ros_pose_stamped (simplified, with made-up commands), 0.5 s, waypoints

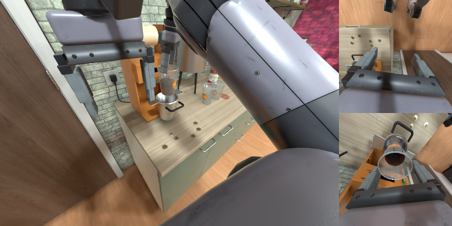R 579 -258 292, 11 12 -99, -74 67 0, 87. L 339 -46 322, 0 0 -100, 0 100 0, 94. Camera 135 -39 435, 69 -36 -62, -46 -89 0
right_pose: {position: {x: 0.5785, y: -0.2584, z: 0.2923}, orientation: {x: -0.402, y: 0.912, z: 0.034, w: 0.076}}
right_gripper: {position: 0.0873}
left_pose: {position: {x: 0.3390, y: -0.0462, z: 0.3222}, orientation: {x: -0.001, y: 1.000, z: -0.001, w: 0.000}}
left_gripper: {position: 0.0940}

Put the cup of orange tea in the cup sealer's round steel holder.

right_pose: {position: {x: 0.5808, y: -0.2518, z: 0.2928}, orientation: {x: -0.401, y: 0.912, z: 0.033, w: 0.076}}
right_gripper: {position: 0.0844}
left_pose: {position: {x: 0.3387, y: -0.0462, z: 0.3224}, orientation: {x: -0.001, y: 1.000, z: -0.001, w: 0.000}}
